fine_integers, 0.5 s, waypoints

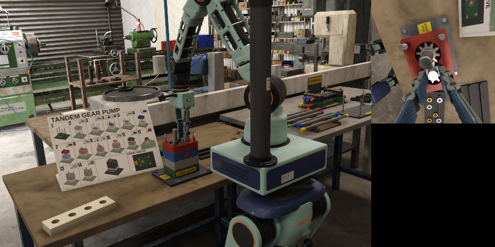R 435 35 163, 0 0 -100, 100 1 0, 25. Base. Camera -723 800 608, 80 -54 -27, -57 -82 -5
43473,3472,16285,22120,22293,-32,2491,0,0,0

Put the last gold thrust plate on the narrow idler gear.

43408,3476,17848,22111,22300,-37,3284,9,14,0
